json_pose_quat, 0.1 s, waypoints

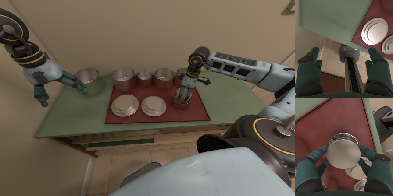R 376 -400 119, 0 0 -100, -64 77 0, 69, tips 19 -43 131, 19 42 131, -19 42 131, -19 -44 131. L 488 129 270, 0 0 -100, 0 -100 0, 112, tips 19 66 131, 19 -66 131, -19 -66 131, -19 66 131. Base. Camera 121 -35 565, 56 -28 -78, -45 -89 0
{"right": {"position": [0.376, -0.400, 0.119], "rotation": [0.002, 0.341, -0.940, 0.001], "gripper": 0.069, "thumb": [0.019, -0.043, 0.131], "index": [0.019, 0.042, 0.131], "middle": [-0.019, 0.042, 0.131], "ring": [-0.019, -0.044, 0.131]}, "left": {"position": [0.488, 0.129, 0.270], "rotation": [0.000, -1.000, 0.000, 0.001], "gripper": 0.112, "thumb": [0.019, 0.066, 0.131], "index": [0.019, -0.066, 0.131], "middle": [-0.019, -0.066, 0.131], "ring": [-0.019, 0.066, 0.131]}, "base": [0.000, 0.000, 0.000]}

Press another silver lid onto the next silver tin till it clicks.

{"right": {"position": [0.376, -0.400, 0.092], "rotation": [0.000, 0.341, -0.940, -0.005], "gripper": 0.055, "thumb": [0.019, -0.014, 0.125], "index": [0.022, -0.002, 0.119], "middle": [-0.016, -0.002, 0.119], "ring": [-0.016, 0.000, 0.120]}}
